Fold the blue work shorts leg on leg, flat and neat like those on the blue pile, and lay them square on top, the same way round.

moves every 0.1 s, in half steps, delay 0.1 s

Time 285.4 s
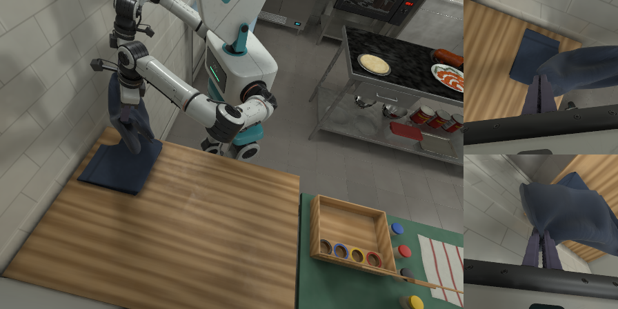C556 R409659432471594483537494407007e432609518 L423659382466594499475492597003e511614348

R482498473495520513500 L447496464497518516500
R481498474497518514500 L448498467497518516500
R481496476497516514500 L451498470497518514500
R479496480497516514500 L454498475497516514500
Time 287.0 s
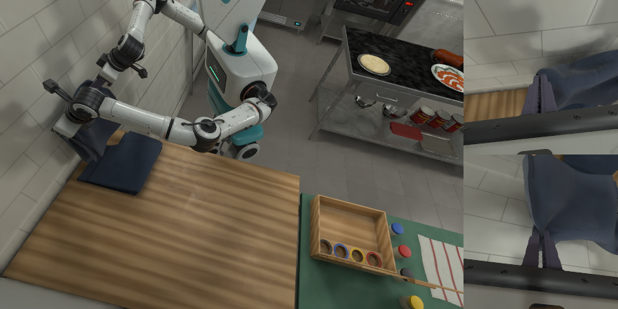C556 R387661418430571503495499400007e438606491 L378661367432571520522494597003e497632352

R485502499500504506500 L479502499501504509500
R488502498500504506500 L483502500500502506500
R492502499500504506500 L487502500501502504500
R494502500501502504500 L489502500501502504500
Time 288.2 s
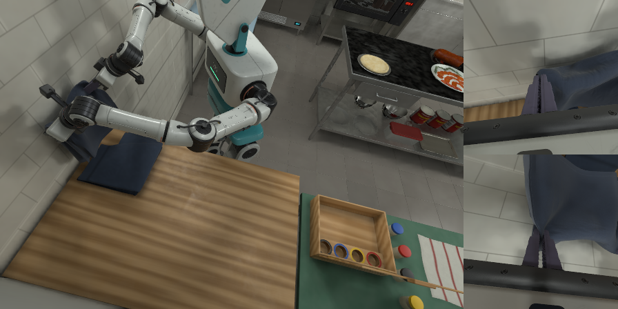C556 R384662418426568505492499400007e439607489 L373662366429567522525495597003e494634354

hold
hold
hold
hold
hold
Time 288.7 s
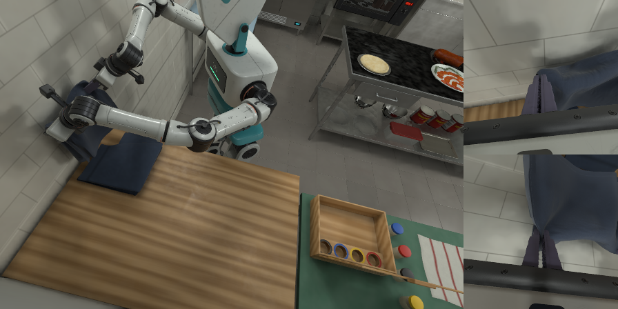C556 R384662418426568505492499400007e439607489 L373662366429567522525495597003e494634354

hold
hold
hold
hold
hold
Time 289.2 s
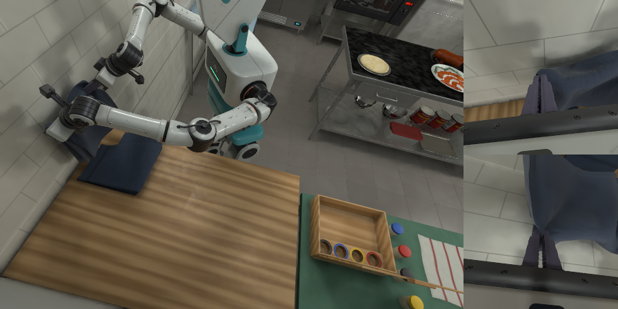C556 R384662418426568505492499400007e439607489 L373662366429567522525495597003e494634354

hold
hold
hold
hold
Re489516500
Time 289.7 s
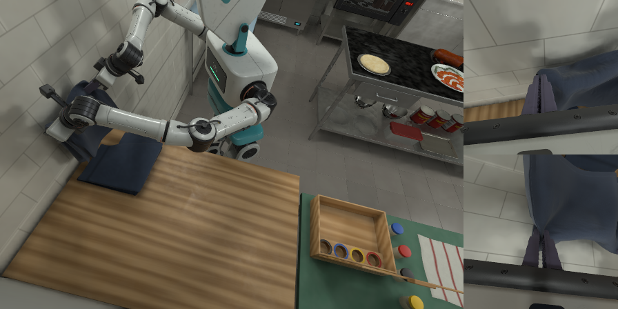C556 R384662418426568505492499400007e439607489 L373662366429567522525495597003e494634354

Re483526500
R496502501e485524499 L496502501
R489504502501502503500 L489506502502502501500
R484510503 L486510504
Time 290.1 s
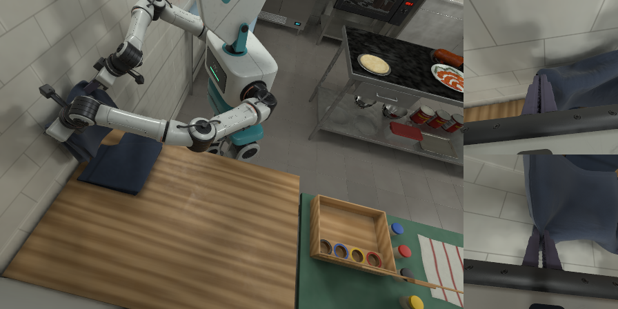C556 R383662418426568506492499400007e436612489 L373662367429567523526494597003e493635355

R485512501 L485510501
R487514502 L485510501
R489514502 L487514502
R487518500 L487518502
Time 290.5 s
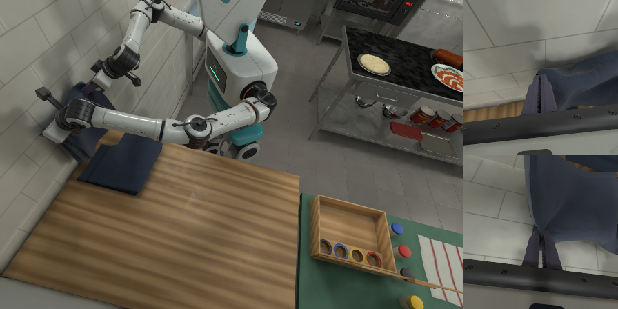C556 R379666418426567507491500400007e435614489 L369665367429566524526494596003e490636359

R487520500 L487522500
R489520500 L489522500
R493520502 L494520500
R500518500 L498518499
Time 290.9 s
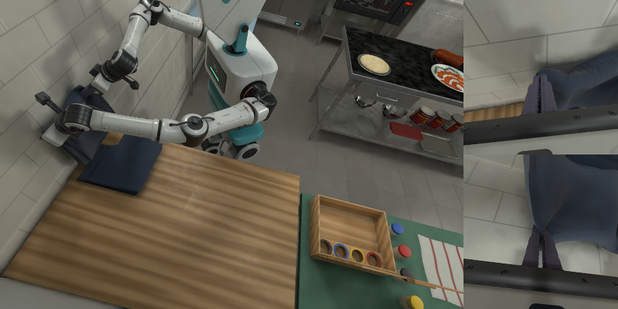C556 R377670418426567507491500400007e434617488 L367670367429566524526494596003e488639361

R507516498 L507518498
R513516498 L514516496
R518516496 L518514496
R520516497 L520516497
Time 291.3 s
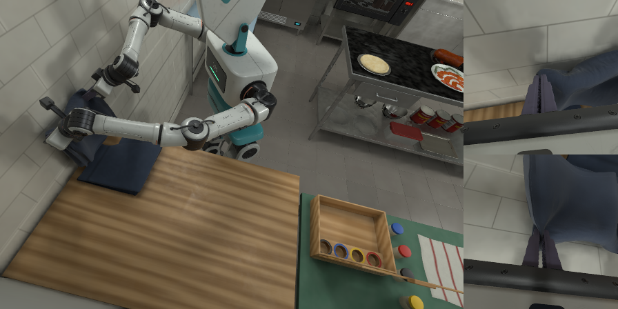C556 R379674418426567506491500400007e433618488 L368674367429566523526494596003e491641357

R520518497 L520520497
R520522497 L520522497
R520522497 L521522495e523504476
R520522497 L521522495
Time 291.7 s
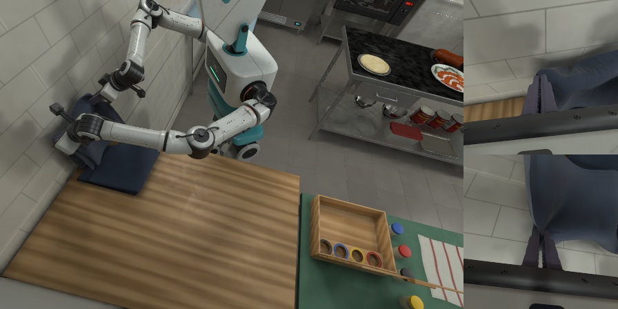C556 R383678417426567506491500400007e433619486 L373678366429566523526494596003e496643351

R522524497 L522522497
R523526495 L523524495
R524526493 L525526494
R525524494 L525526494
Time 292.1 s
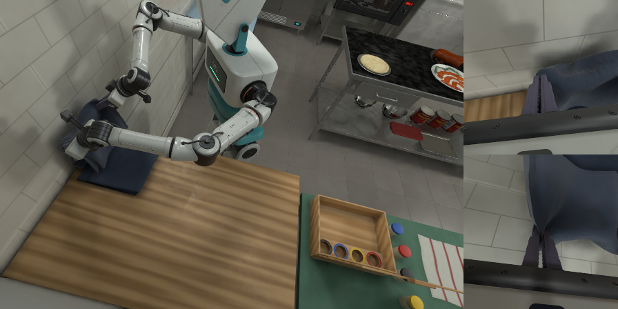C556 R389685416426567506491500400007e434621484 L378685365429566523526494596003e501645346

R527526495 L527526495
R529528495 L529528495
R532530494499500497500 L532530494
R534530493 L534530493499500497500
